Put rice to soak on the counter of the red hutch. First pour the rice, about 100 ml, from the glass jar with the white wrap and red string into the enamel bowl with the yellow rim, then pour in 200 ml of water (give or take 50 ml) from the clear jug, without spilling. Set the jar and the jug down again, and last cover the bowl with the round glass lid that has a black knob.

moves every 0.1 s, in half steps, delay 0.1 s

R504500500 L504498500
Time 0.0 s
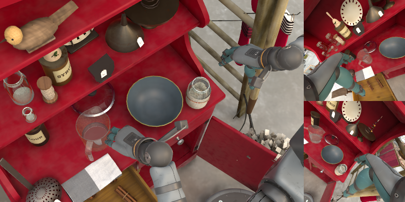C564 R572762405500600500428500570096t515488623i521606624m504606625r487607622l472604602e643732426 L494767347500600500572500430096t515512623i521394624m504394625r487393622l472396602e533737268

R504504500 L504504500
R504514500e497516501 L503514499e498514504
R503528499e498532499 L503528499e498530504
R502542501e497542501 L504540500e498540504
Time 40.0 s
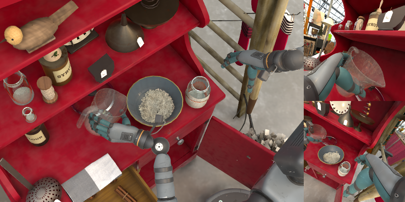C564 R578785415481597487435498576096t515488623i521606624m504607626r488607622l472605602e657769429 L470824397446535577582545536096t515514622i520390622m504392625r487396622l472399604e530842307

hold
hold
hold
hold
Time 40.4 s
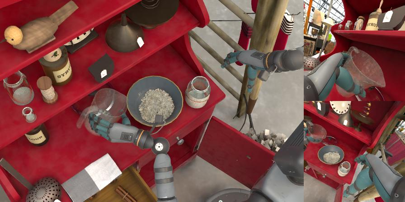C564 R578785415481597487435498576096t515488623i521606624m504607626r488607622l472605602e657769429 L470824397446535577582545536096t516514622i520390622m504392625r487396622l472399604e530842307

hold
L498500495503496499500
L493502490504492495500
L488504483509488491500
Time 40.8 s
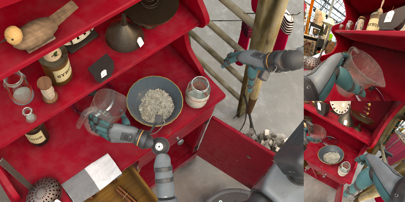C564 R578785415481597487435498576096t515488623i521606624m504607626r488607622l472605602e657769429 L469824397445535576581544539096t516514622i520391622m504392625r487396622l472399604e530842308

L482506476512482488500
L476508471514476484500e504502520
L470510469516472483500e502500523
L470510469516472483500
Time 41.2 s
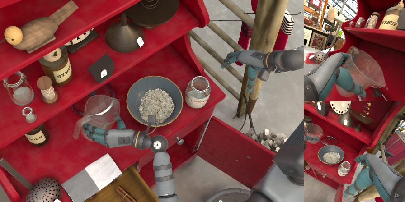C564 R578785415481597487435498576096t515488623i521606624m504607626r488607622l472605602e657769429 L464826391437534570578531554096t516514622i520390622m504392625r487396622l472399604e531843310

L469510466517472482500
L471510467517472482500
L473510468516474483500
L476514471514476484500
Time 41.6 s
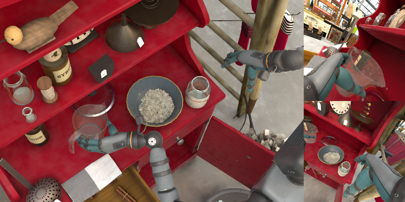C564 R578785415481597487435498576096t515488623i521606624m504607626r488607622l472605602e657769429 L457829384428534561567512573096t516514622i520390622m504392625r487396622l472399604e532843316

L480522477510480487500
L487526485508488493500
L493526490503494497500
L499524493
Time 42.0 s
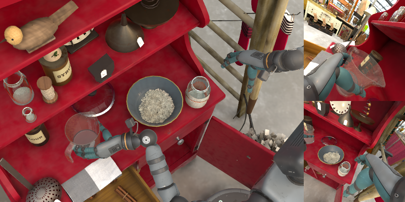C564 R578785415481597487435498576096t515488623i521606624m504607626r488607622l472605602e657769429 L452835380424536554558501581096t516514622i520390622m504392625r487396622l472399604e533843320

L502518496t497465503i501524505r500508502
L503508499500500500500
hold
L503498499
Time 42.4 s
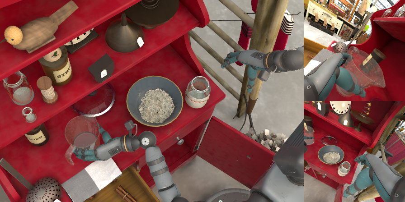C564 R578785415481597487435498576096t515488623i521606624m504607626r488607622l472605602e657769429 L452838379424536553558501582096t515514622i521390622m504392625r487396623l472399604e534844319

hold
hold
hold
L503498499
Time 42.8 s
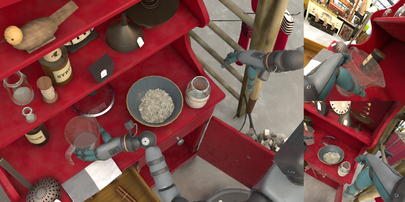C564 R578785415481597487435498576096t515488623i521606624m504607626r488607622l472605602e657769429 L452838379424536553558501582096t515514622i521390622m504392625r487396623l472399604e534844319

hold
hold
L503500499t497473504i500518505m501515502r501506501
Lt499491502i500506502m500505501r500502501l500499500
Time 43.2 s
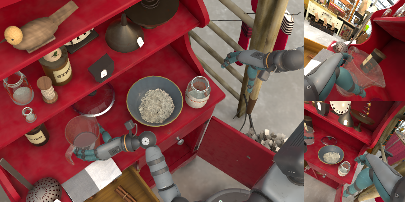C564 R578785415481597487435498576096t515488623i521606624m504607626r488607622l472605602e657769429 L452838379424536553558501582096t515514622i521390622m504392625r487396623l472399604e534844319

Lt500501500i500499500m500499500r500499500
Lt500501500i500499499m500499499r500499499
Lt500501500i500499499m500498499r500498499l500498499
Lt500501500i500498498m500497498r500497498l500498499
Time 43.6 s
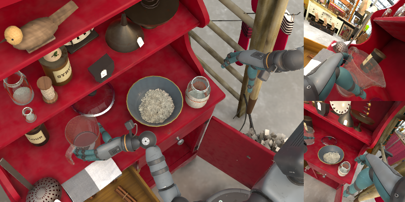C564 R578785415481597487435498576096t515488623i521606624m504607626r488607622l472605602e657769429 L452838379424536553558501582096t516517621i521389621m504391625r487395622l472399604e534844319

Lt500503499i500494496m500495497r500494497l500494496
Lt499511494i500488492m500491493r500491495l500489492
Lt499509494i500490493m500493494r500490495l500491493
Lt499505496i500495497m500496497r500493496
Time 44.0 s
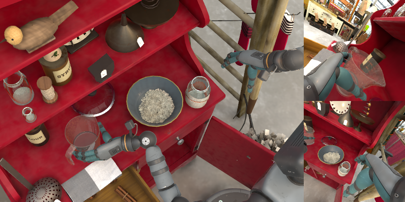C564 R578785415481597487435498576096t515488623i521606624m504607626r488607622l472605602e657769429 L452838379424536553558501582096t515523618i521380615m504384620r487387618l473392599e534844319

Lt499499499i500501501r500496497l500496497
Lt500498500i500504503
Li500505503l499496497
Ll499497497
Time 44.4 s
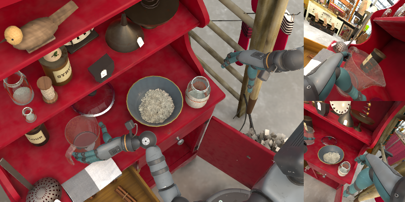C564 R578785415481597487435498576096t515488623i521606624m504607626r488607622l472605602e657769429 L452838379424536553558501582096t515524616i521380615m504381618r487382614l473387596e534844319

hold
hold
hold
L503498497
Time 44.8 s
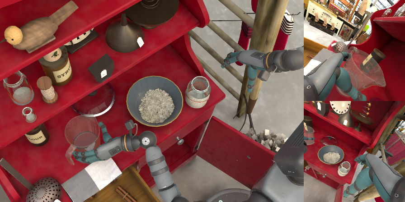C564 R578785415481597487435498576096t515488623i521606624m504607626r488607622l472605602e657769429 L452838379424536553558501582096t515524616i521382616m504381618r487381614l473387596e534844319

L504498495
L509496491
L515492487e499500488
L524486482e499504482
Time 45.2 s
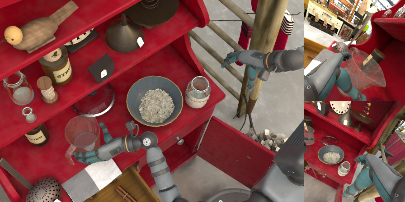C564 R578785415481597487435498576096t515488623i521606624m504607626r488607622l472605602e657769429 L454838378424536554558501582096t515524616i521382616m504381618r487381614l473387596e535845319

L531482477500502500500e502510477
L538478471501506498500e503512470
L541474468500506500500e504510467
L538476471500504500500e504508471
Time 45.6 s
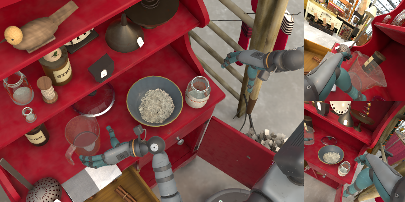C564 R578785415481597487435498576096t515488623i521606624m504607626r488607622l472605602e657769429 L461834373425536556560501580096t515524616i521382616m504381618r487381614l473387596e535847313

L531482477500504500500
L517490486
hold
hold
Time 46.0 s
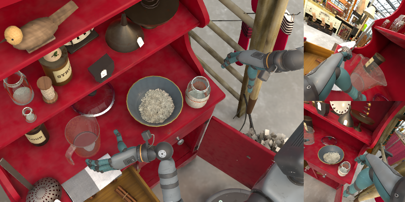C564 R578785415481597487435498576096t515488623i521606624m504607626r488607622l472605602e657769429 L466830369427536557562501579096t515524616i521382616m504381618r487381614l473387596e536848308

hold
L505494498497504503500t500499501i500501501m500504502r500502502l499508506
L509488495489508504500t500492505i500506505m500509506r500508505l499514509
L512482492478514505500t500488507i500510507m500513507r500511507l500515509
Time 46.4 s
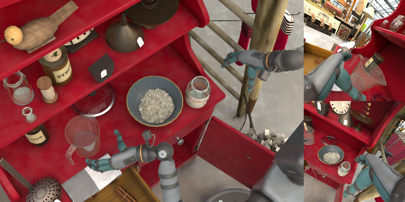C564 R578785415481597487435498576096t515488623i521606624m504607626r488607622l472605602e657769429 L467830369427537558563503577096t515524616i521383617m504383619r487382615l472391599e536848307

L518476491469520505500i500512507m500513505r500512505
L524470487461526508500t500493504i500514505m500513502r500512503l500503502
L524466487456530510500t500491502i500514502m500512500r500511501l500502501e471466449
L524468491456534510500t500488502i500510501m500511500r500512500l500506502
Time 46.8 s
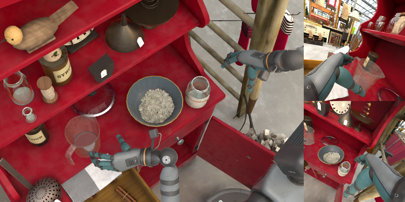C564 R578785415481597487435498576096t515488623i521606624m504607626r488607622l472605602e657769429 L471825367435549558574525562096t515512623i521398625m504400626r487398621l472403606e533845300

L522470499457536511500t500486501i500510500m500511500r500512500l500505502
L519472511460536515500i500505500m500505500r500505500l500504501
L515476520462538515500i500505500m500504500r500505500
L513480528465542514500t500496499i500504500
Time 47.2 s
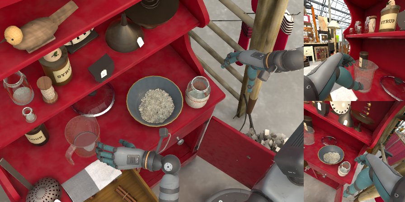C564 R578784415481597487435498576096t515488623i521606624m504607626r488607622l472605602e657769429 L475819369446562556583548528072t515497625i521409625m504411625r487409621l473412609e527836291

L513482535466544515500t501495500i500507500m500504499
L509484537466544515500t500499500i500502500m500501500
L509484537466542515500t500494500i500503500m500502500
L511482538467542514500t500501500i500498500m500499501
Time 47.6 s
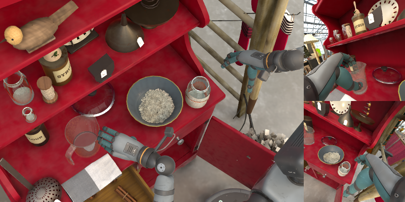C564 R578785415481597487435498576096t515488623i521606624m504607626r488607622l472605602e657769429 L478816376457572554580559486065t515494625i521414625m504413625r487412621l473414610e523828286

L511484538466544515500m500499500
L508486539467544518500
L505492542468540521500
L497504545472538527500
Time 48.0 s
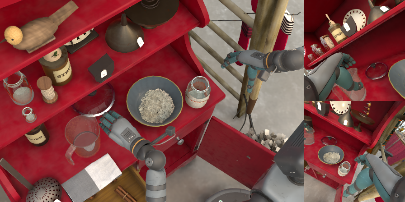C564 R578785415481597487435498576096t515488623i521606624m504607626r488607622l472605602e657769429 L479813385464581547562558447066t515494625i521413625m504413625r487412621l473414610e519820288

L489516548474536532500
L483524552476534537500
L477530553479534541500
L476534553480532544500
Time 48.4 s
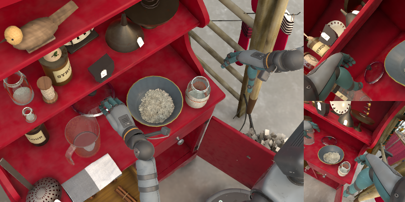C564 R578785415481597487435498576096t515488623i521606624m504607626r488607622l472605602e657769429 L476817396456580542529556423066t515494625i521413625m504412625r487412621l473414610e517817296

L476536553480532544500
L475536554480530544500
L473536554479528545500
L475538554478524547500
